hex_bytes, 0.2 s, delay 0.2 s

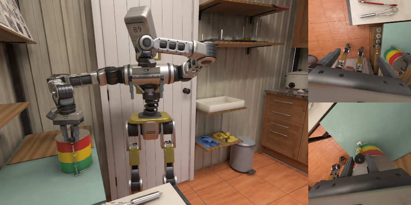R -370 320 694, 0 100 1, -100 0 1, 36. L -34 139 706, 0 100 0, -100 0 -9, 110. Base. Camera 503, -1 23 97, 100 3 0

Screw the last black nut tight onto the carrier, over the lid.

8028018077FC8022CEAB5800800800800800800000800800800
